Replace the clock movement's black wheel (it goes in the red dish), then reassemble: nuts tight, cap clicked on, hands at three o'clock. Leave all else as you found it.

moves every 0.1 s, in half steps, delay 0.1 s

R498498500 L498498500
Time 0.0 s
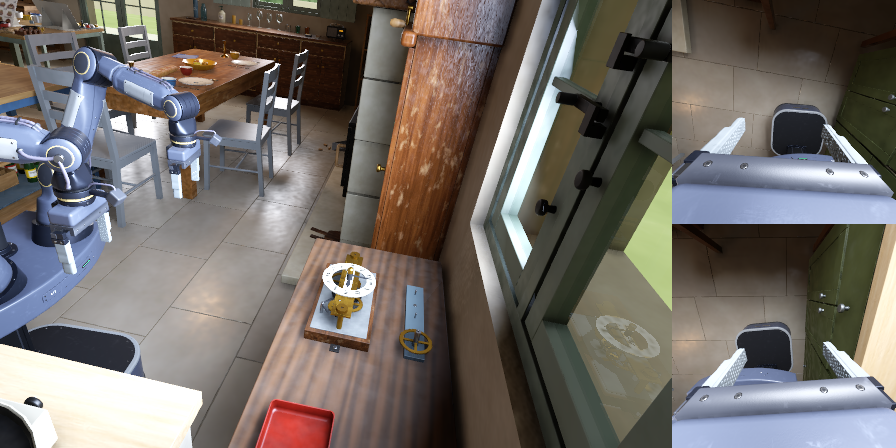C530 R386639429500600500490500401110e311569409 L410639518500600500490500401110e340570554

R498494500 L498494500
R498482500e502482500 L498482500e502484500
R498466500e502464500 L498466500e502464500
R498450500e500454500 L498452502e500454500
R498442500e500456500 L498442500e500454498
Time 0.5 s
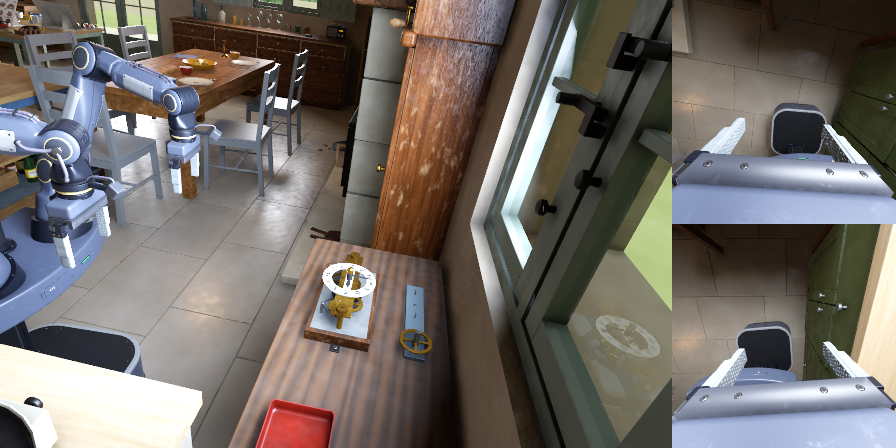C530 R386631429500600500490500401110e311563409 L410632518500600500490500401110e340564554

R498448500e500456500 L498448500e500456500
R498452500e502456500 L498450500e500456500
R498458502e502458500 L498458502e502458500
R498458502e502458500 L498458500e502458500
R498462500e502456502 L498462500e502458500
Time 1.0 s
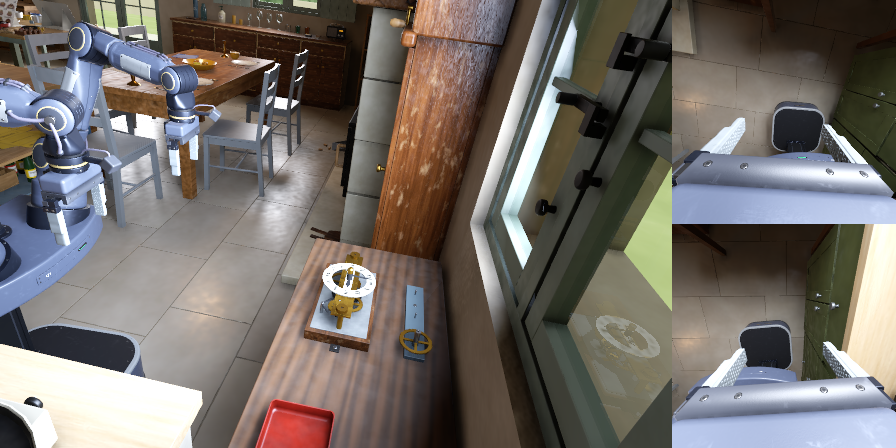C530 R386620429500600500490500401110e311552409 L410621518500600500490500401110e340553554

R498470500e502458502 L498470500e504458500
R498484500 Le502474498
hold
hold
hold
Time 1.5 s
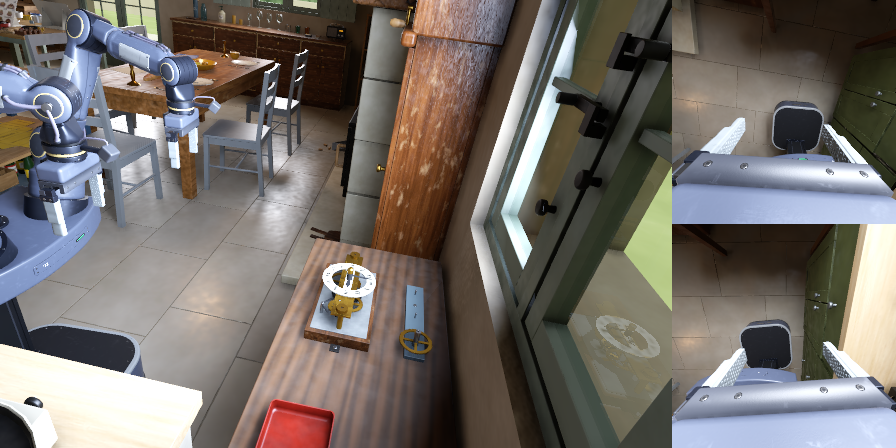C530 R386617429500600500490500401110e312546409 L410617518500600500490500401110e340548553

L498496500
hold
B504500500
B510500499
B519501498
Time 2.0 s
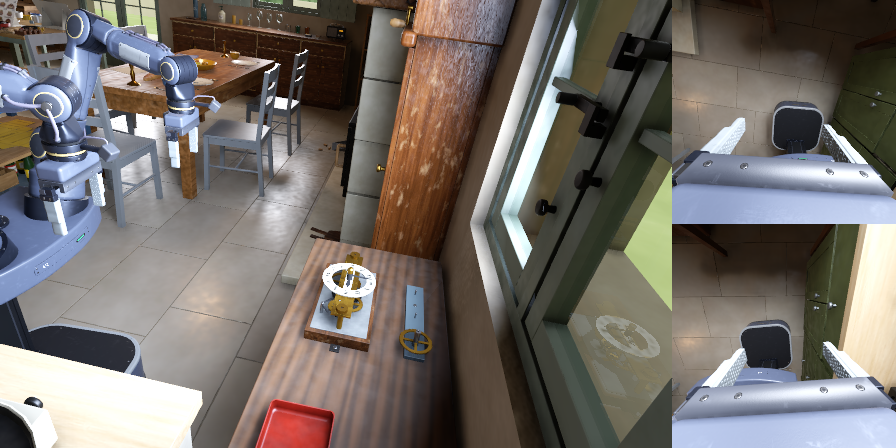C530 R388616429500600500490500401110e313546409 L411617518500600500490500401110e342548553

B527501498
B534502498
B541502497
B548502496
B554502495
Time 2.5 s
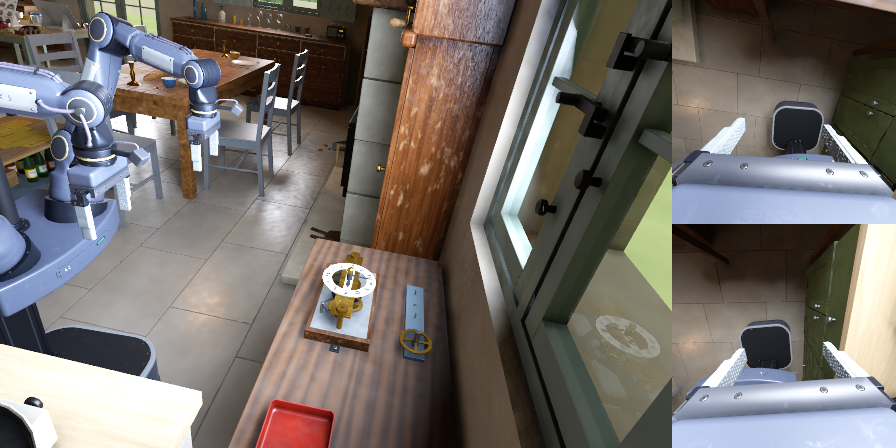C530 R408616426500600500488500401110e331546408 L432617515500600500489500401110e361548552

B559502495
B564503495
B569503495
B570503494
B573502494
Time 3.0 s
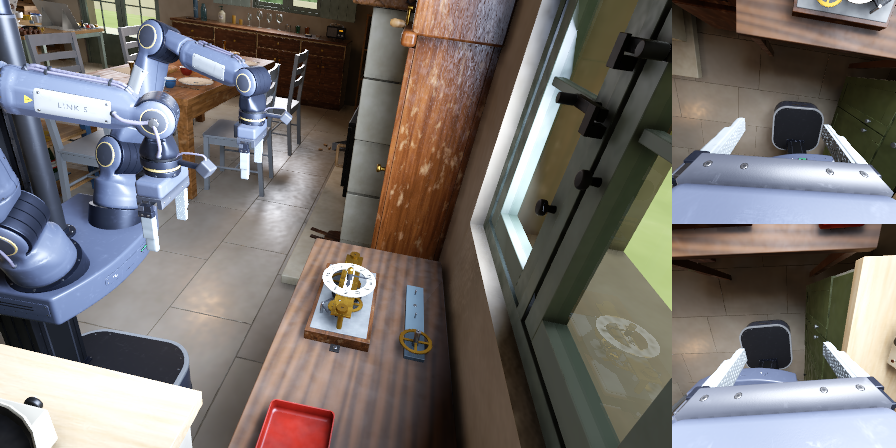C530 R438616422500600500487500401110e363546405 L464617511500600500487500401110e396548548

B574502494
B576503494
B576503494
B576503494
B573503494
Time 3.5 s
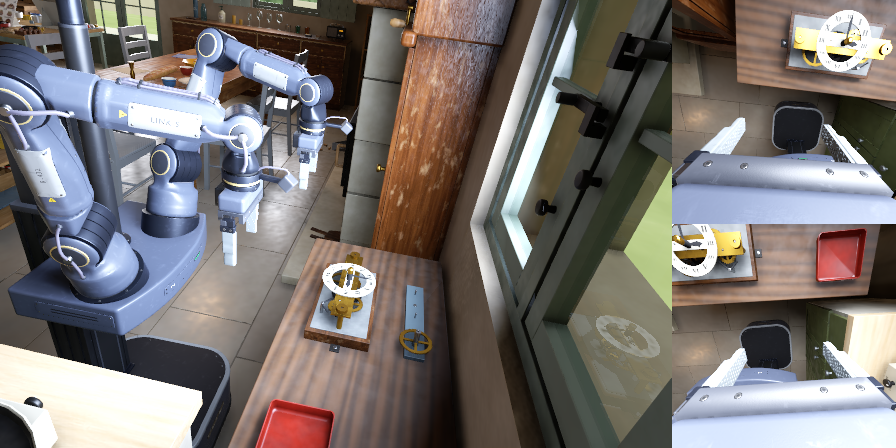C530 R479617416500600500484500401110e399546401 L507617504500600500485500401110e436548543

B569503494
B566503495
B563503495
B559502495
B552502496
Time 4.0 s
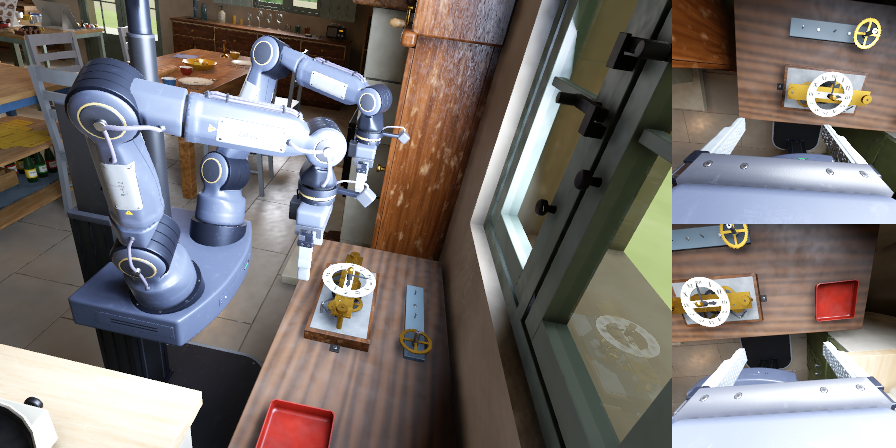C530 R508616411500600500483500402110e431546396 L537617498500600500483500401110e470548538

B545502497
B539502497
B532501497
B524501498
B517500499
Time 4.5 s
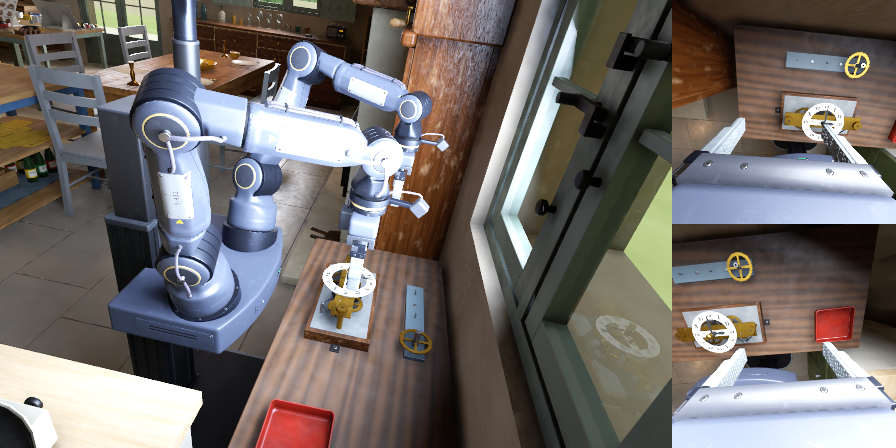C530 R526617407500600500482500402110e449546394 L556617494500600500482500402110e490548535

B509500499
hold
hold
hold
hold
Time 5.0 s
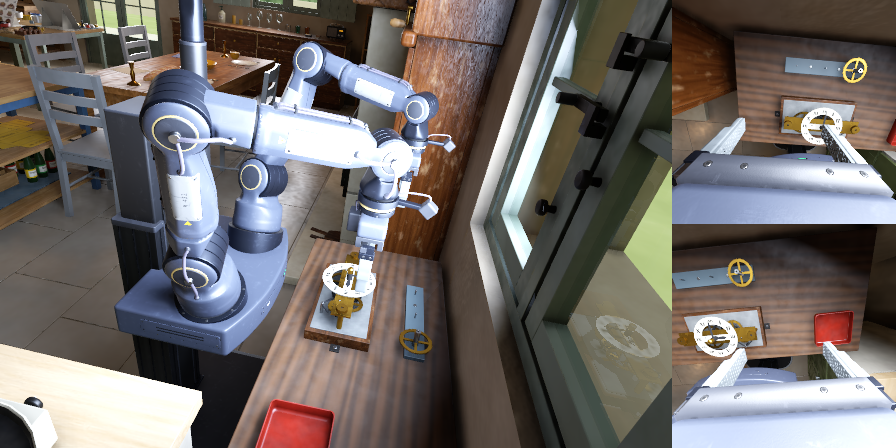C530 R527616407500600500482500402110e451546393 L558617494500600500482500402110e492548535

hold
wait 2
E500503
E500521
E501549
E501573
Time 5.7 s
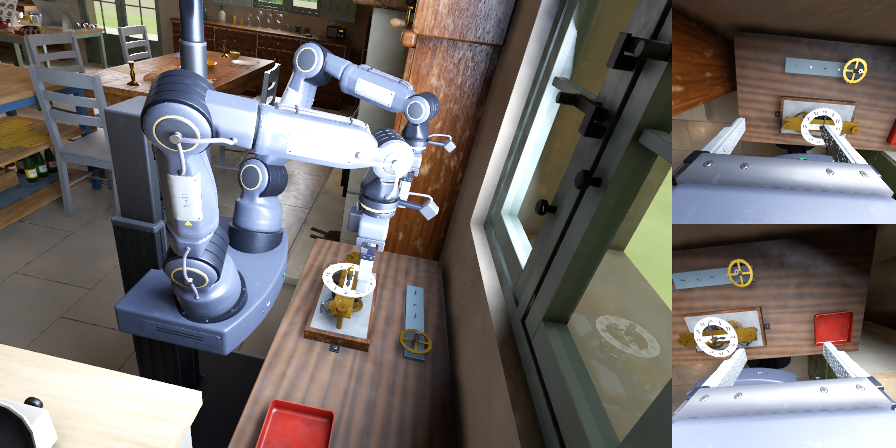C530 R528616407500600500481500402110e451546393 L558617494500600500482500402110e492548535

E501580
E500561
hold
hold
hold
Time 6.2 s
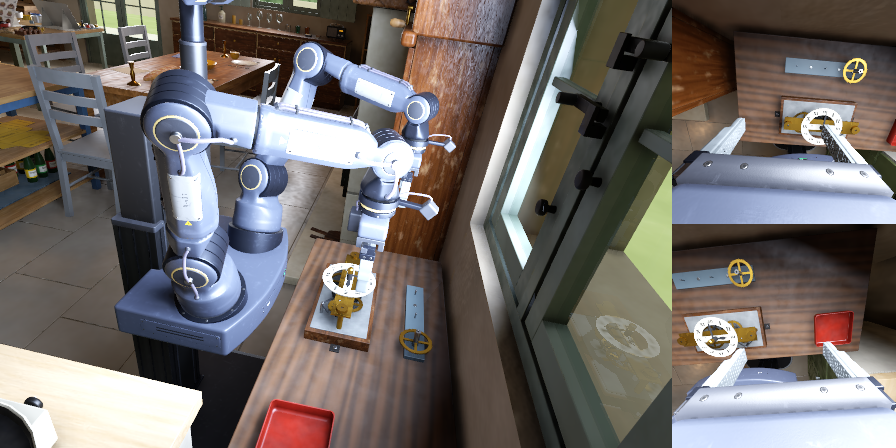C530 R528616407500600500482500402110e451546393 L558617494500600500482500402110e492548535

hold
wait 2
R496506503500500500460 L495504497500506500460
R494516503500500500460 L491510494500512500460
R491528506500500498460 L483516487500522500460
R487538507 L478522482500528498460
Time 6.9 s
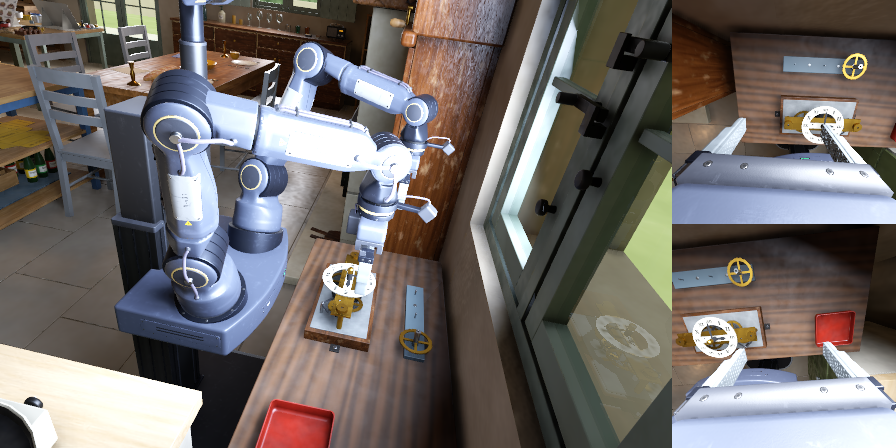C530 R527620407500600500482500402110e451546393 L557619492500600500473500404093e492548535

R485544509 L475528476500534500460
R487548509500500500460 L475530476500538500460
R487550509500500500460 L473530477500538500460
R485550509500500500460 L473530477500538500461
R484548511500500500471 L473530475500538500500
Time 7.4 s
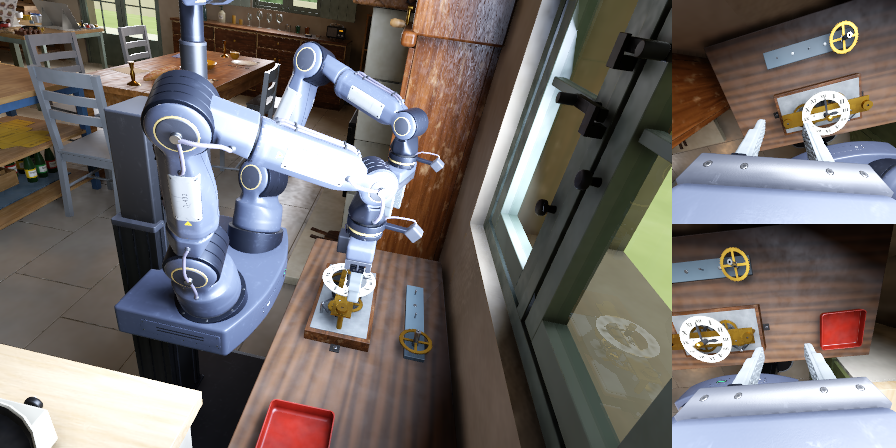C530 R523634410500600500482500402035e452546393 L550628485500600500441500419032e492548534

R486550511 L473532475500538500500
R487548509 L473530477498538500500
R485548509 L473530477498538500500
R485546509 L473530477500538500500
R487544509 L473530475500538500500
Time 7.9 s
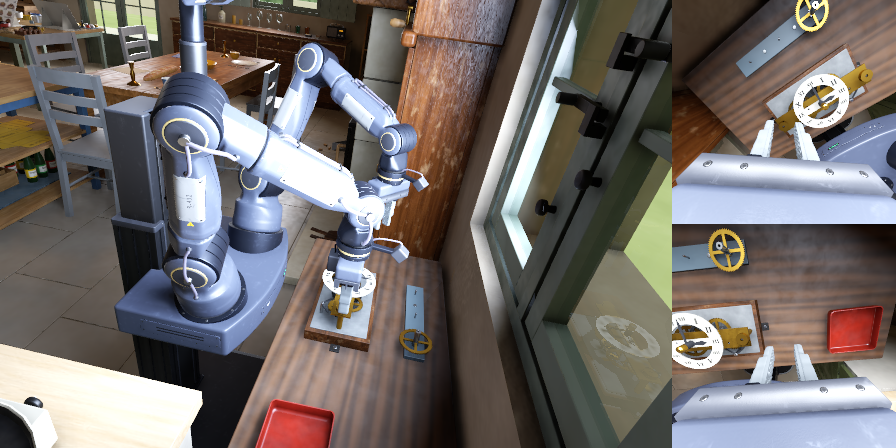C530 R520645412500600500482500402028e456547393 L544635480500600500419500441029e494548533

R491532508 L475530476500538500500
R493522505 L475530476500538500500
R496510503 L473530477500536498500
L473530475500538498500
L473530477500538500500
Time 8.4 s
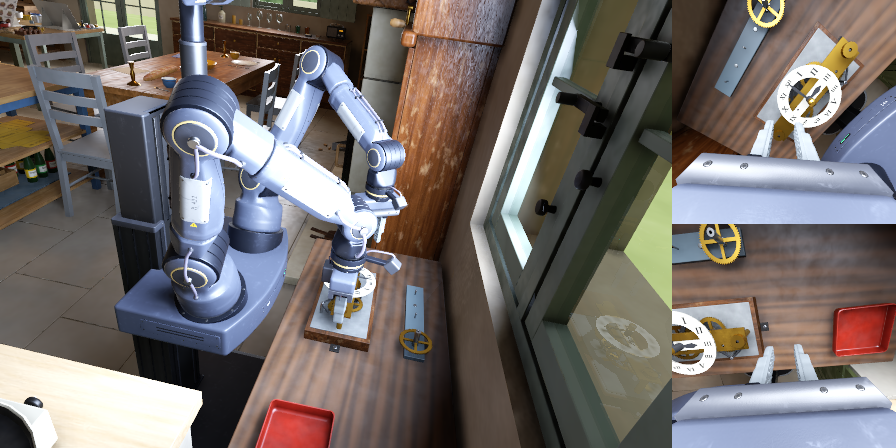C530 R519651413500600500482500402028e458547393 L538643473501600500404501471029e497549530

L473530477500538500500
L473530477500536500500
L475530478500536500500
L475528478498536500500
L478526480498534500500
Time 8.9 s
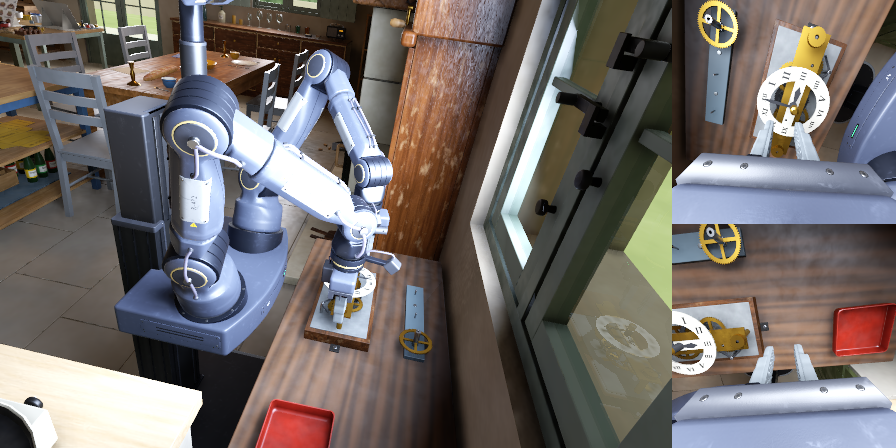C530 R519651413500600500482500402028e458547393 L532651467500600500400500504029e502551526

L481520483500526500500
L486514489500516500500
L493506495500508500500
hold
hold
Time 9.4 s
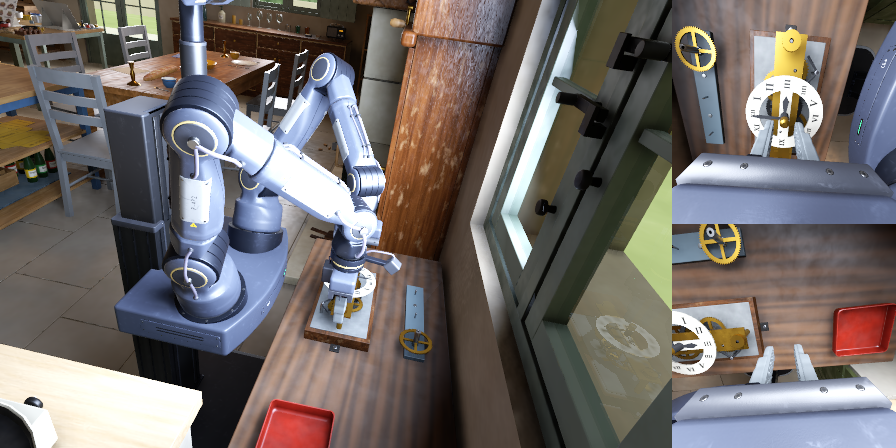C530 R519651413500600500482500402028e458547393 L529655464500600500402500518029e504552524

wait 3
R496498503 L496498503
hold
hold
R498498500
hold
hold
R498498500500498500500 L498504500
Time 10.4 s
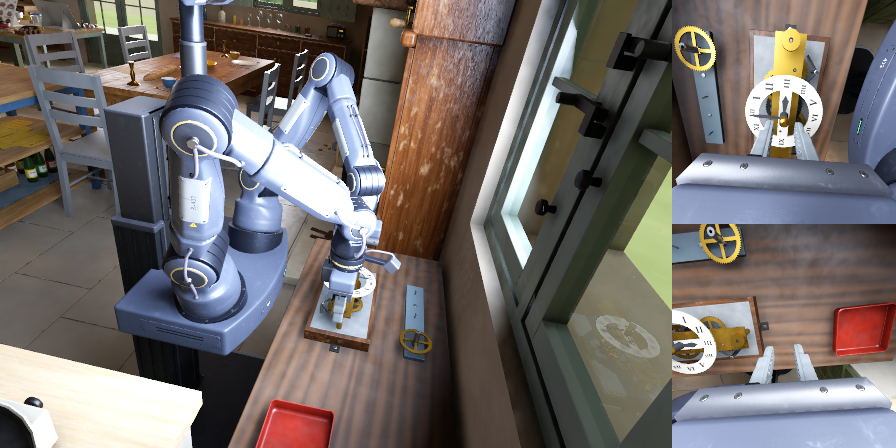C530 R519650413500600500482500402028e458547393 L529655464500600500402500518029e504552524

L498510500
L498518500
L498522500
L498518500
L498512500
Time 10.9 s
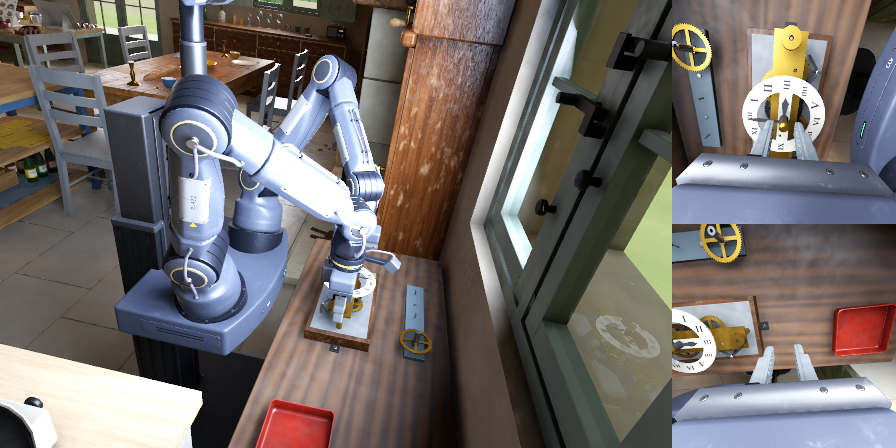C530 R519650413500600500482500402028e458547393 L529659464500600500402500518029e506553522

L500506500
hold
hold
L498498500500500500471
hold
hold
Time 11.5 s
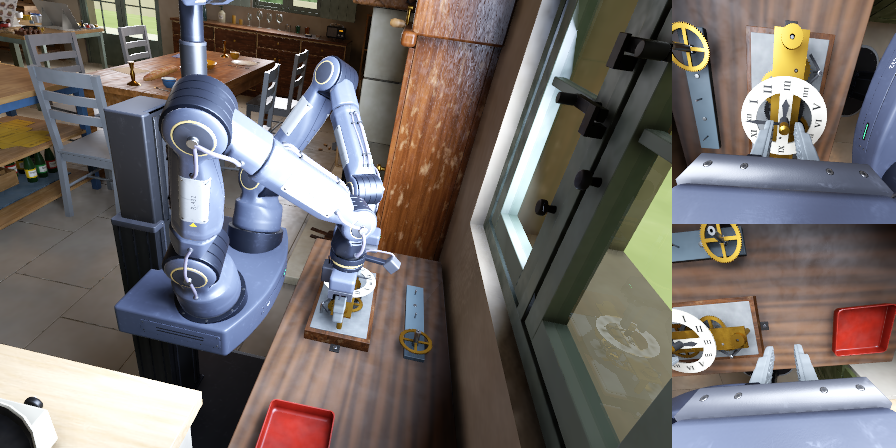C530 R519650413500600500482500402028e458547393 L529660464500600500402500518015e506553522

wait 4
L498496500
L498492500
L498482500
L498472502
L502470508
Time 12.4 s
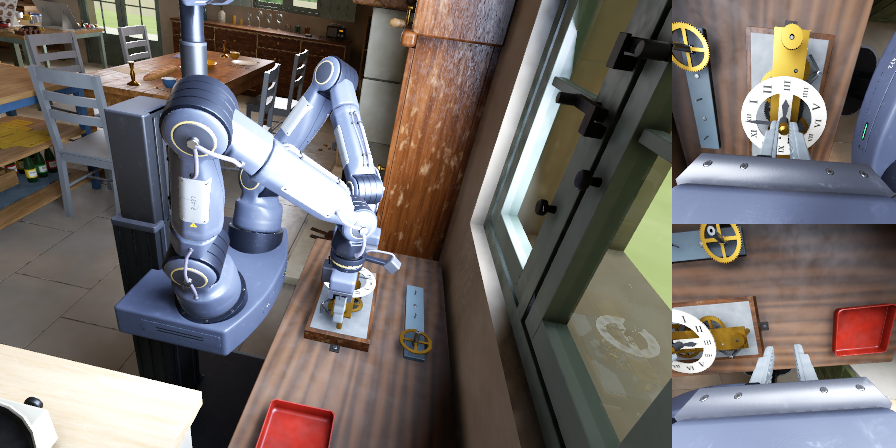C530 R519650413500600500482500402028e458547393 L529657464500600500402500518014e505552523

L505476515
L517486535
L530498559
L542510581
L550516592
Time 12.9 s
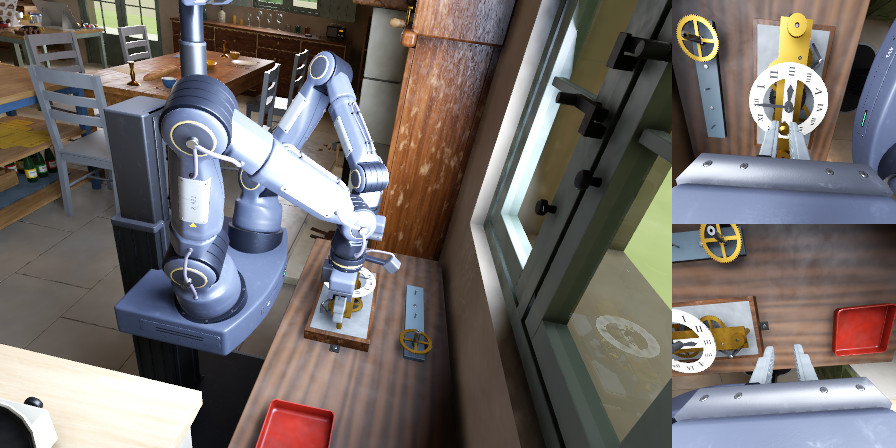C530 R519650413500600500482500402028e458547393 L533654473500600500402500518014e502551531

L553520598
R499500504 L554520600
R501500516 L552522600
R505502536 L551524594
R510504563 L547538585
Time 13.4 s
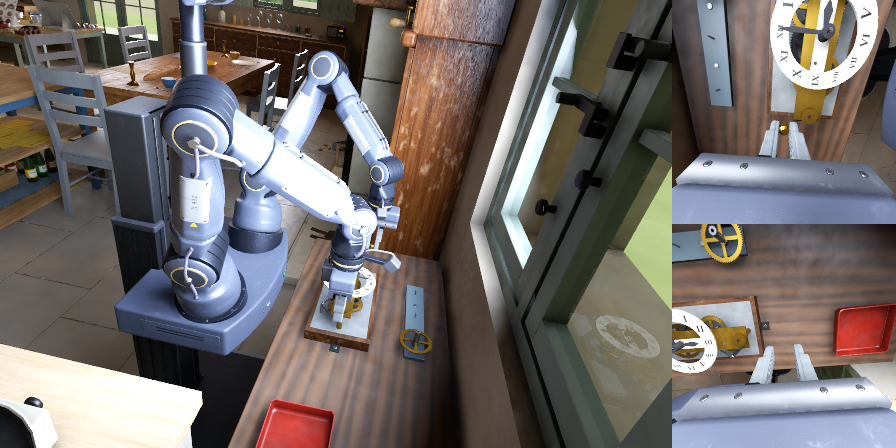C530 R519651415500600500482500402028e459547394 L547660498500600500402500518014e502554541

R515506587 L539554574
R517506601 L529574557
R519508608 L523586544
R518508613 L517584533
R519508610 L510570522
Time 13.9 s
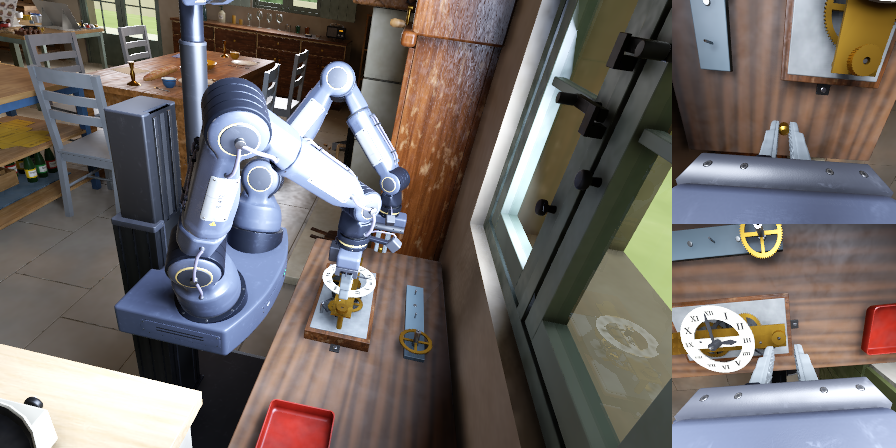C530 R524653442500600499482499402028e474549403 L556679515499600500402499518014e513562543

R517506607 L506552511
R515506599 L503536504
R512504573 L500520500
R507504549 L498514498500500498515
R502502522
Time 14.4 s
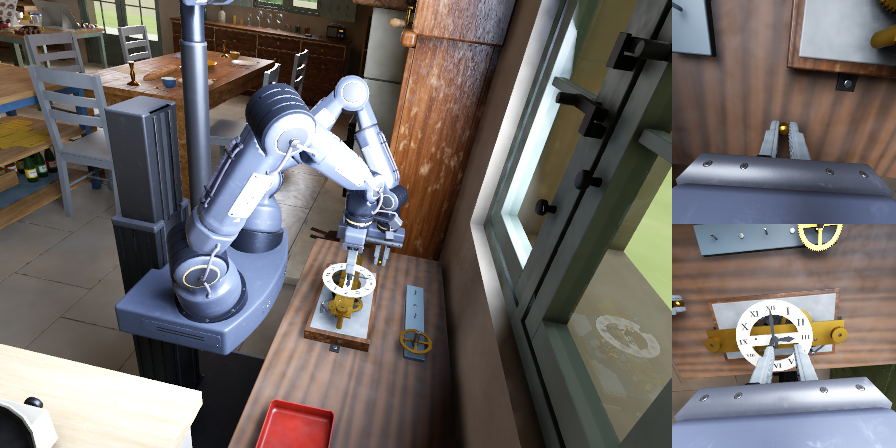C530 R528654464500600499482499402028e485552415 L557689516500600500402500518014e519567543

L498500498500500500500
R500498500
hold
R498498498
hold
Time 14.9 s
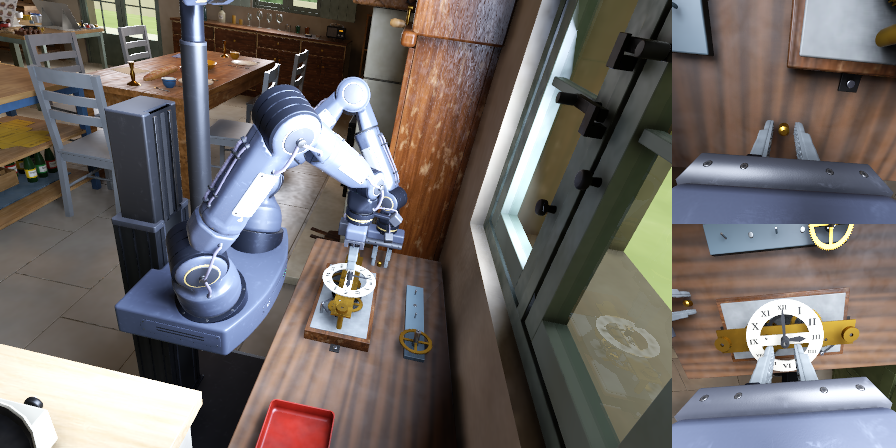C530 R528655465500600500483500402028e485552416 L557689516500600500402500518029e520567543

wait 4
R497498496 L498498498
hold
hold
L498498498
hold
R500500500
R500504500
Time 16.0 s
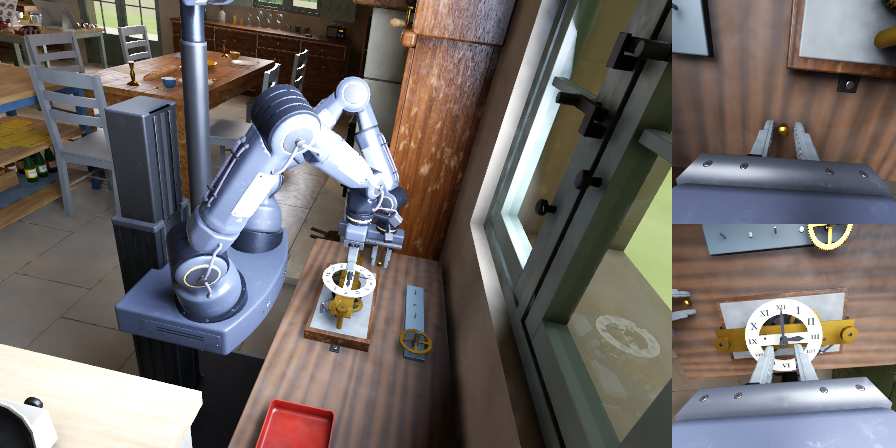C530 R528654464500600500482500402028e485552416 L557689516500600500402500518029e519567542

R498508498
R498516498
R498524498
R498528498
R498526498
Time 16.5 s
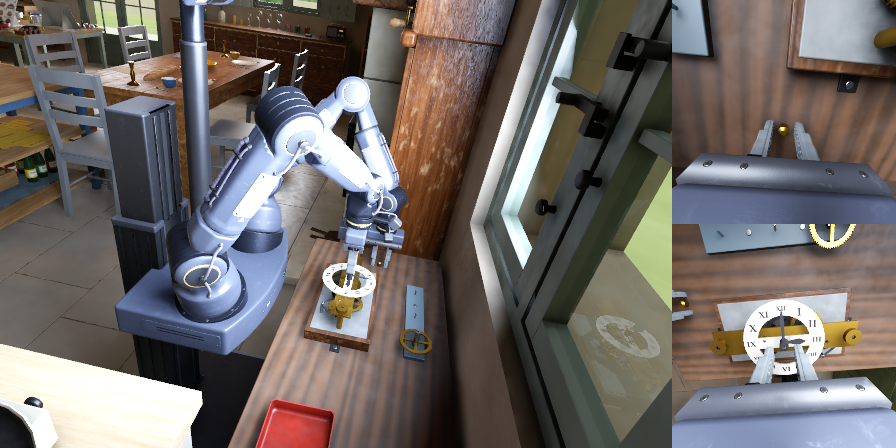C530 R529659464500600500482500402028e488553417 L557689516500600500402500518029e519567542

R498520498
R498512498
R498506498
hold
hold
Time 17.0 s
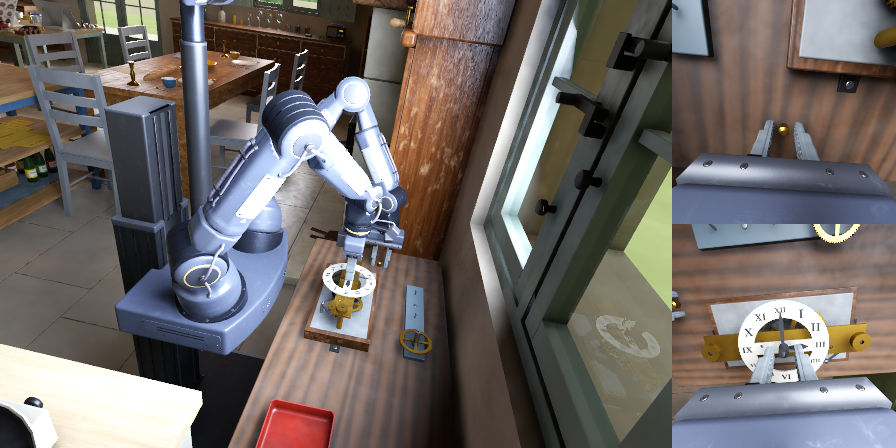C530 R528663464500600500483500402028e489554418 L557689516500600500402500518029e519567542

R498498500500500500472
hold
hold
hold
hold
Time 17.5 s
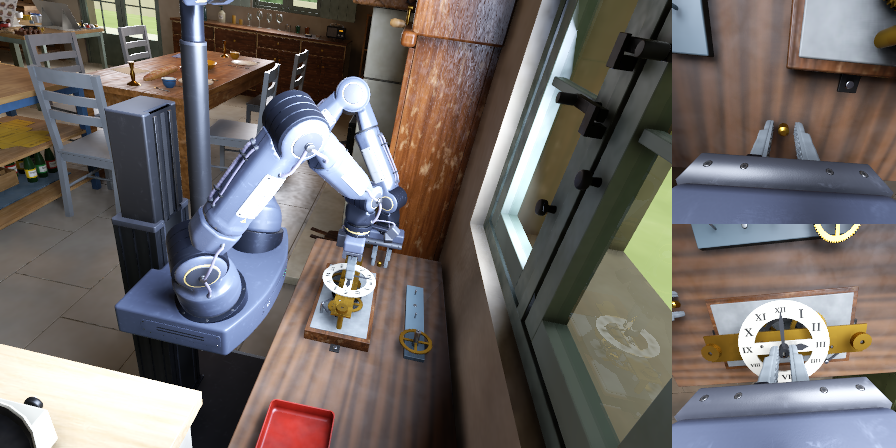C530 R528663464500600500483500402014e489554418 L557689516500600500402500518029e519567542

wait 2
R498492498
R498486498
R498474498
R498466498
R497460496
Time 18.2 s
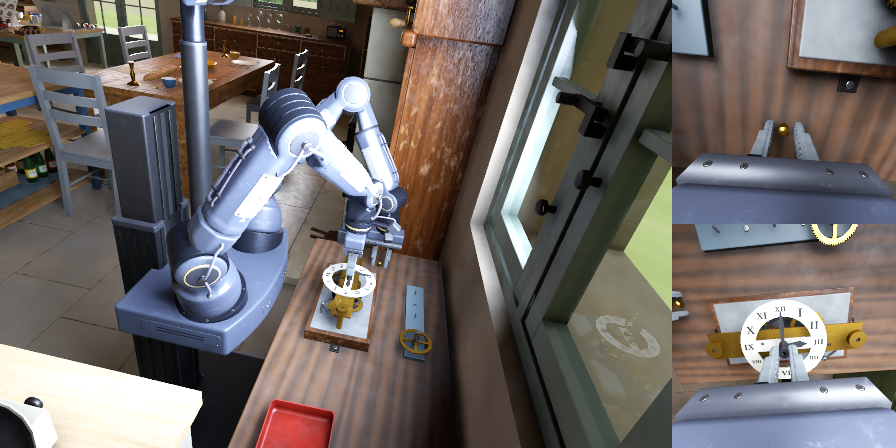C530 R528658464500600500482500402014e487553417 L557689516500600500402500518029e519567542

R498464490 L498496498
R496474470 L498488498
R494488446 L497474496
R490506418 L494452489
R489518400 L488430482
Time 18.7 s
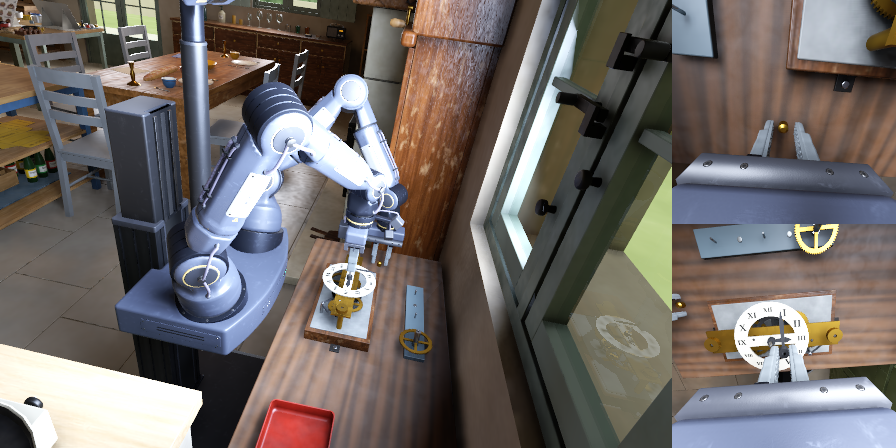C530 R527654451500600500483500402014e481550409 L557682515500600500402500518029e516564543

R487524390 L483414473
R487524389 L479408465
R487526389 L473416454
R487528392 L467432445
R489540402 L460454428
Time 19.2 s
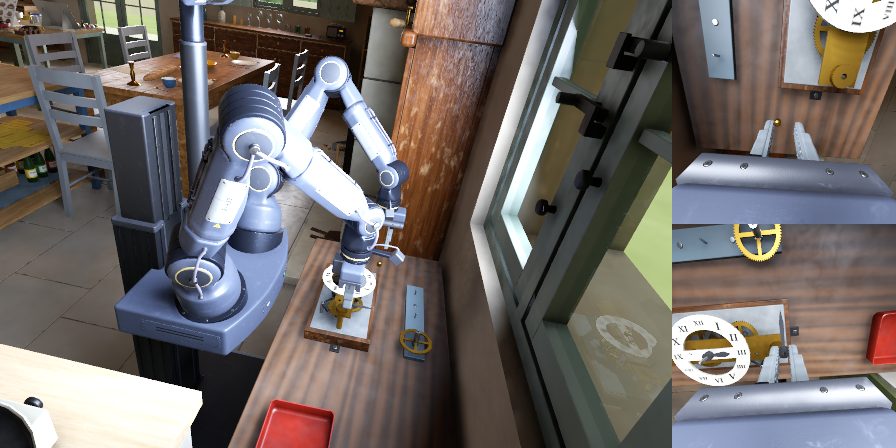C530 R525660426500600500482500402014e473550398 L551663506500600500402500518029e503555542

R492556416 L454470417
R493576434 L450482410
R494588450 L448484410
R495586464e560536484 L445486407
R495570476 L448486412
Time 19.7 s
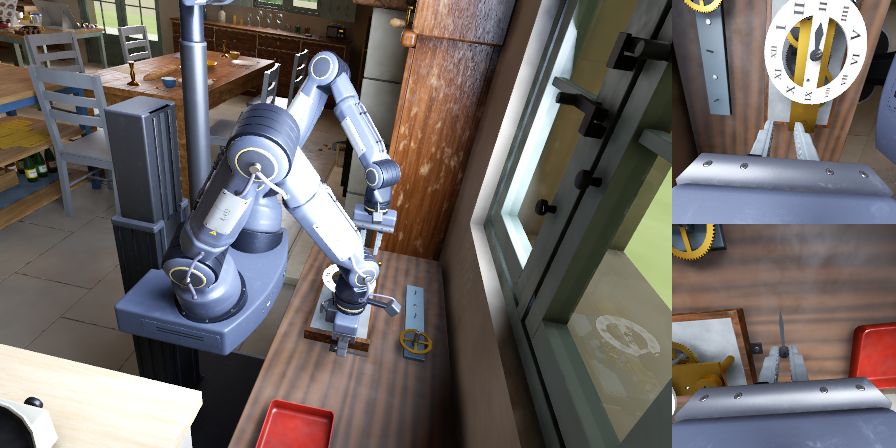C530 R524680410500600500483500402014e483556393 L539658483500600500402500518029e502552534

R495552487 L451486414
R497538494 L452486420
R498522500 L462490438
R500512502500500500515 L476492460
R500506502 L488496480
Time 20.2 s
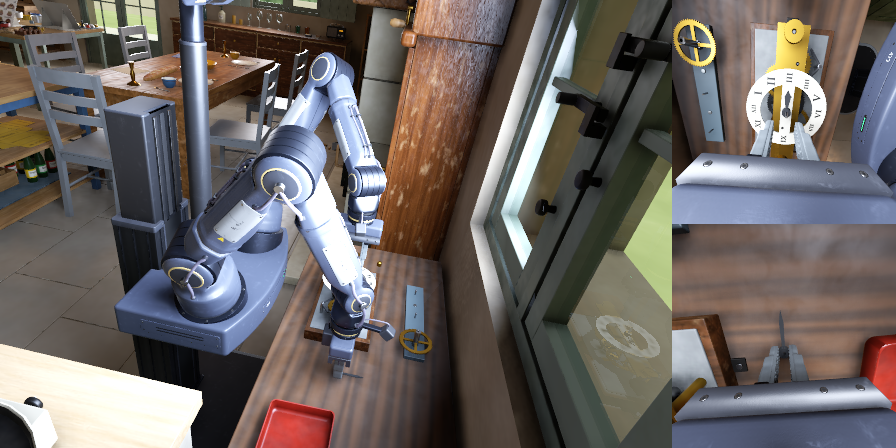C530 R523689408500600500482500402014e490561392 L529655464500600500402500518029e504552524

hold
hold
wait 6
R498498502
hold
hold
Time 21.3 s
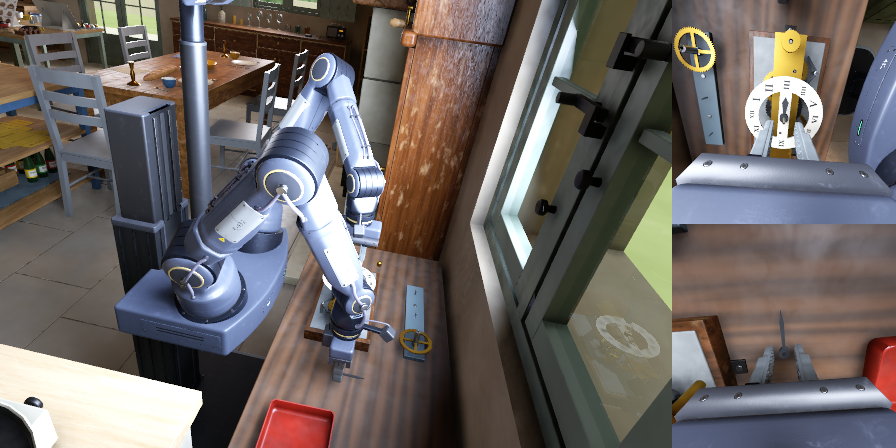C530 R523689408500600500482500402029e491561393 L529655464500600500402500518029e504552524

hold
L498504502
L498512502
L498522502
L498530500
L498532500
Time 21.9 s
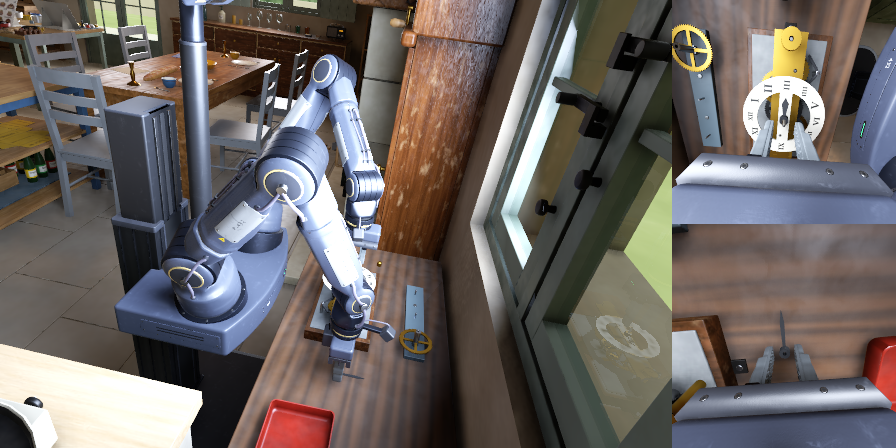C530 R523689408500600500482500402029e491561393 L529659464500600500402500518029e506553522

L498532500
L498524502
L498516502
hold
L498502500
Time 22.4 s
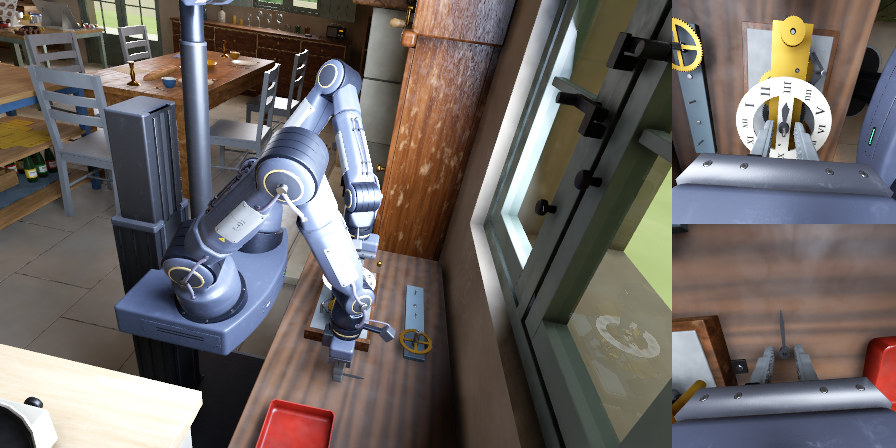C530 R523689408500600500482500402029e491561393 L529665464500600500402500518029e508554520

hold
L498500500500500500471
hold
hold
hold
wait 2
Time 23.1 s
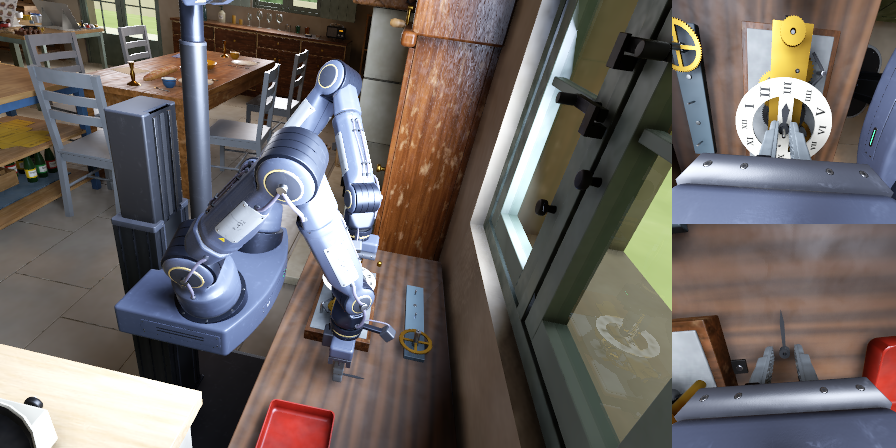C530 R523689408500600500482500402029e491561393 L529665464500600500402500518014e508555519

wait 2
R498492502 L498494502
R498482502500502498500 L498488502
R498462509500506498500 L498476500
R499440515500514500500 L498464500
R501418526500522500500 L498456500
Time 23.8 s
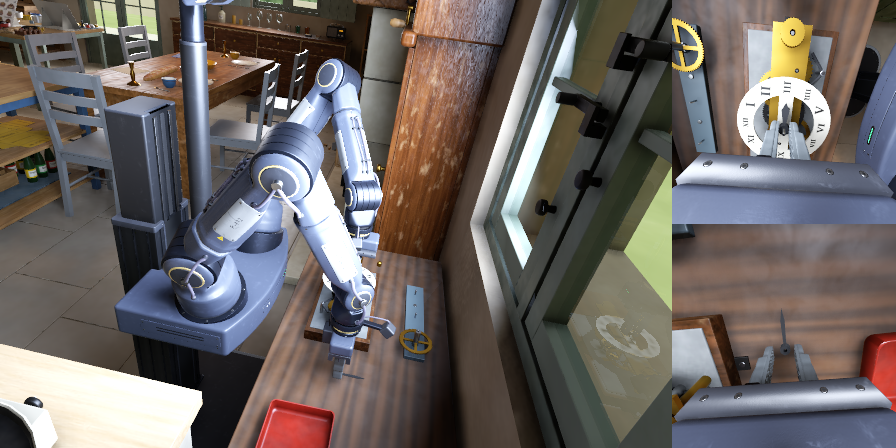C530 R523684409500600500480500402029e485557393 L529662464500600500402500518014e506553521

R503408534500530500500 L498452502
R500412545500534500500 L502458512
R499426557500538500500 L508468529
R498448572500536500511 L513488555
R498470586500534500500 L520506582
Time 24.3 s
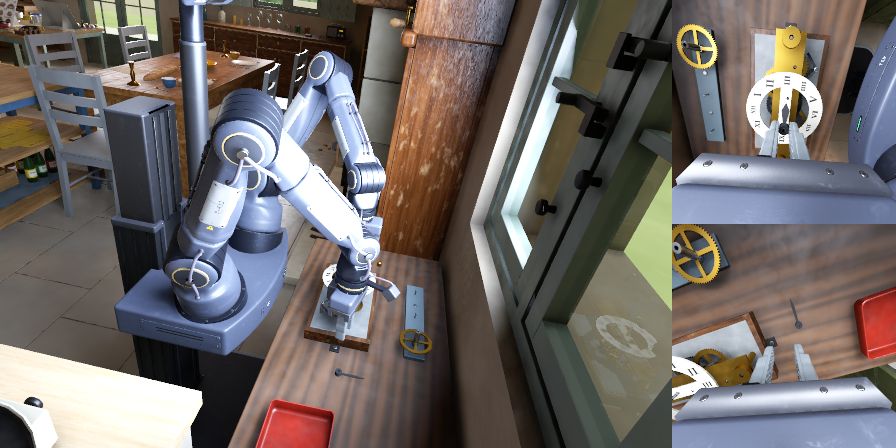C530 R524662422501600500450500414029e472549399 L530652470500600500402500518014e501551529

R497486578500528502500 L525520599
R495494560500520502500 L529526608
R495498536502534500500 L527526611
R497498517502566498500 L527526611
R498498502500594500500 L526534605
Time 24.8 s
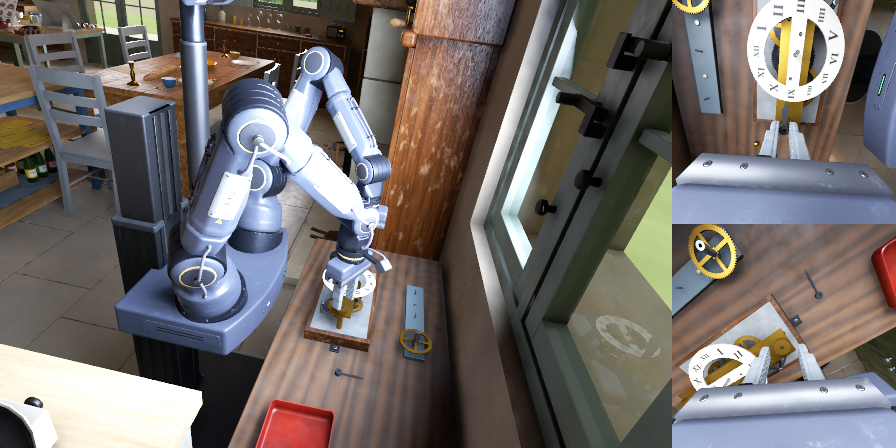C530 R523661435500600500429500430040e474548406 L537658494500600500402500518014e495550541

R500500500500602500500 L524546595
R500500498500606500500 L519564580
R498500498500606500500 L516584562
R498498500500604500500e495496517 L511588545
R498500500500604500500 L506584533
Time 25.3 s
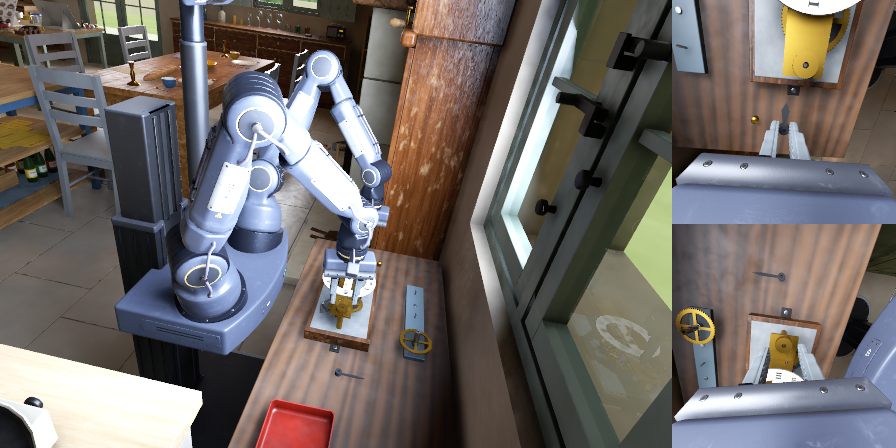C530 R523661436500600500402500522040e473547412 L542676516500600500402500518014e504556545

R498500498500604498500 L504568520
R498498498500602498500 L502546508
R498498498500600500500e491494547 L498530502
R498500500500592500500e491494567 L498516500
R498500500500578500500e488496584 L498510500500500500515
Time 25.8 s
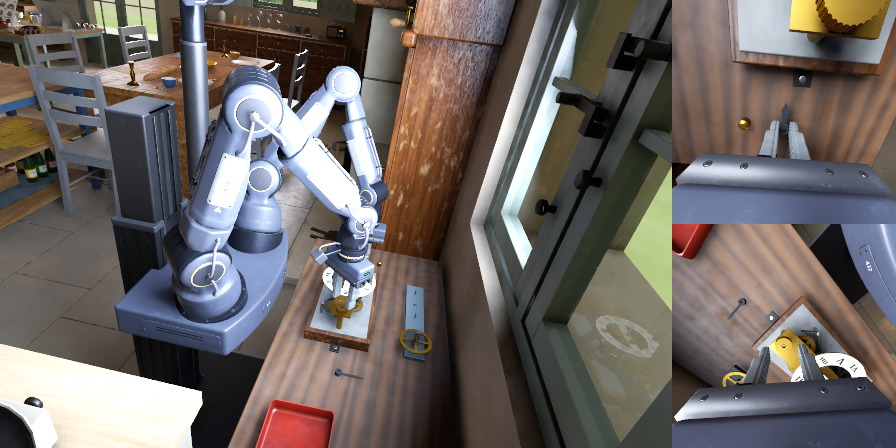C530 R523661435500600500450500587040e471545422 L543688519500600500402500518014e513562543

R498498500500548500500
hold
Re500502508
R498500498500500498500
hold
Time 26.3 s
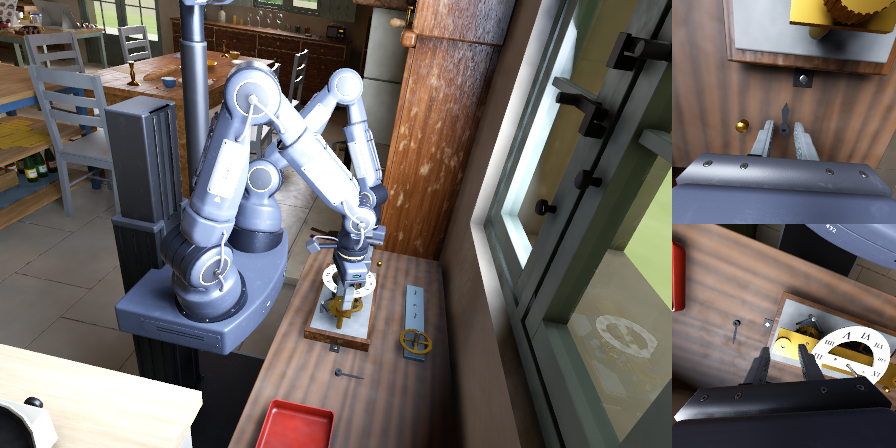C530 R523661436500600500477500597040e469545430 L543689519500600500402500518029e514562543

R498498498500500500500
hold
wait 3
R498500498
L497498496
hold
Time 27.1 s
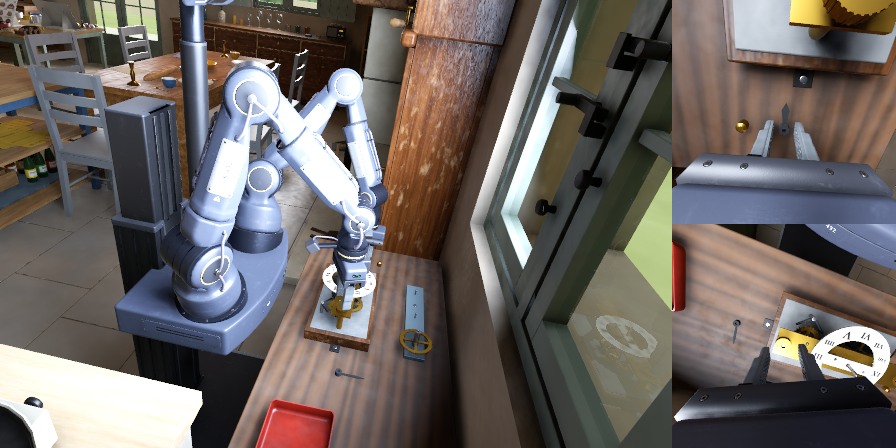C530 R523661435500600500477500597040e469545430 L543689519500600500402500518029e514562543

hold
hold
L498488498
L497474496500504500500
R498498498 L496448491500510500500
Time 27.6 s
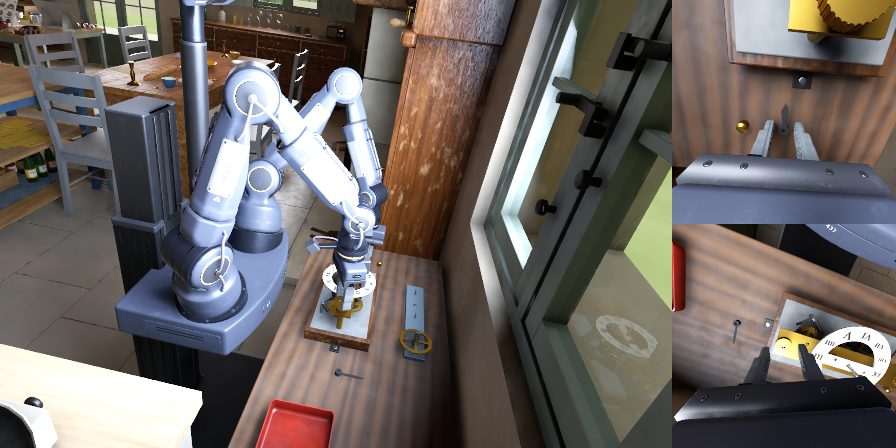C530 R523661435500600500477500597040e469545430 L543687518500600500402500519029e512561543

L494428481500518500500
L490412471500526500500
L489408461500534500500
L482418448500536500500
L476436437500536500511
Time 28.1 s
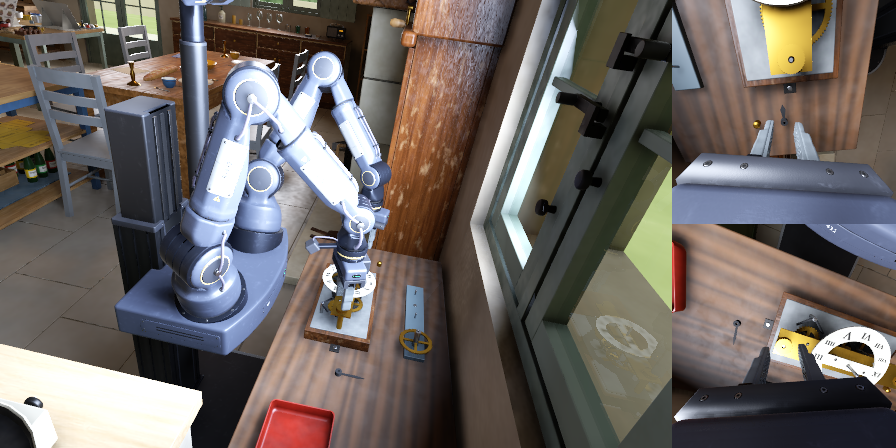C530 R523661435500600500477500597040e469545430 L541666510500600500409500542029e497553545

L470462426500536500500
L468480421500532500500
L471492432500524500500
L481496455500522500500
L490498478500548500500
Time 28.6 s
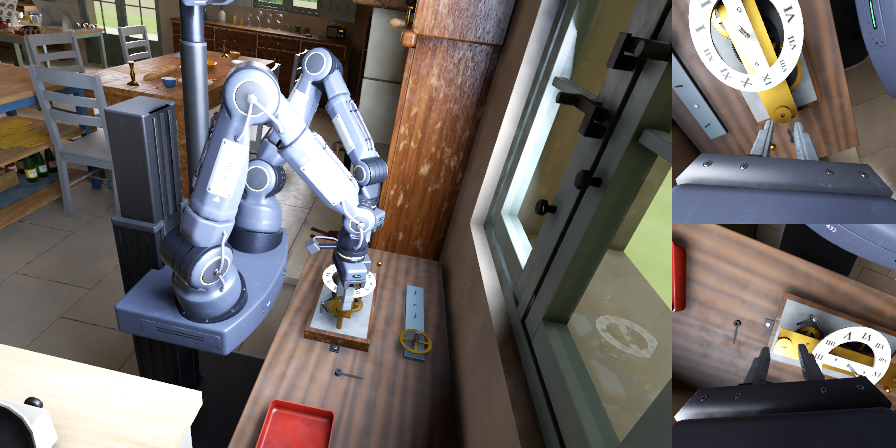C530 R523661435500600500477500597040e469545430 L534661493500600500426500567040e498552541

L497500493500580500500
L498500500500596500500
L498498500500600500500
L498498500500602500500
L498498500500602500500
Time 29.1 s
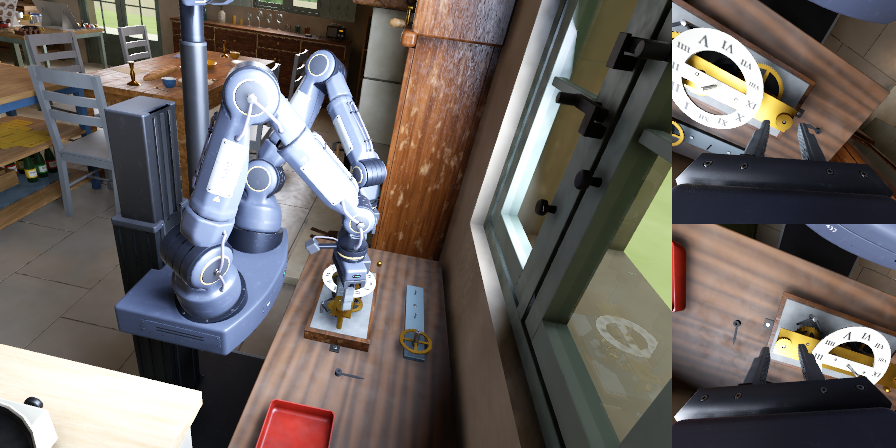C530 R523661435500600500477500597040e469545430 L534661493500600500502500600040e500554544

L498500500500602500500
L498500500500596500500
L498500498500560500500
L498498498500524500500
hold
